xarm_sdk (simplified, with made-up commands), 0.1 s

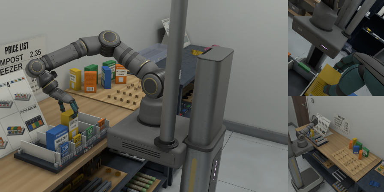R 336 204 172, -2 -24 -97, -100 -1 2, 34, tips 13 15 105, 18 62 106, 3 62 105. Base. Camera -463 1215 757, 40 -84 -36, -89 -45 6
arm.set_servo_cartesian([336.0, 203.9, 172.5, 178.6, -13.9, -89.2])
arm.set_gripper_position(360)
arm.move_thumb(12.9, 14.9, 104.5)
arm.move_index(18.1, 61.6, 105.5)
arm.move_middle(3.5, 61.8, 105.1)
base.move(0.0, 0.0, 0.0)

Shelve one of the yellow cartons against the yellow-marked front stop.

arm.set_servo_cartesian([335.4, 204.0, 145.9, 178.7, -13.8, -89.3])
arm.set_gripper_position(203)
arm.move_thumb(13.9, 34.6, 99.8)
arm.move_index(17.6, 50.2, 103.3)
arm.move_middle(3.7, 53.7, 102.5)
